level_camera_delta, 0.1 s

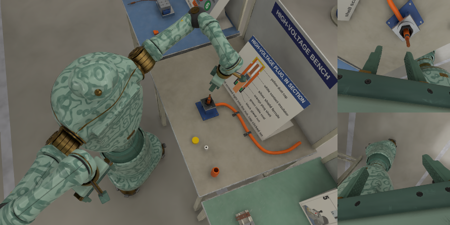R -257 842 164, 0 100 0, -58 0 -81, 110. L 174 1017 645, -18 98 11, -56 -1 -83, 46. Base. Camera 2075, -4 90 44, 100 4 0

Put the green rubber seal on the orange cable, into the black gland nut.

R500500500 L518481547496492494500
